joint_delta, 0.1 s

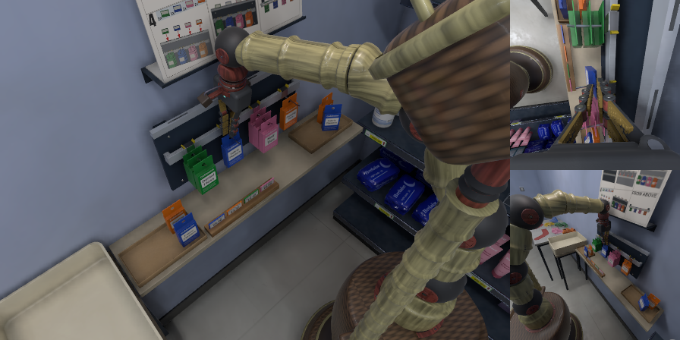R joints -36 4 19 77 -2 70 102, 535 351 279, 17 8 -98, 90 40 19, 8. Torso joints 19. Base. Camera -162 465 935, 62 -16 -77, -29 -96 -3

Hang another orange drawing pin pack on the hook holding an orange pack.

R480458508535478477528507 B500500500
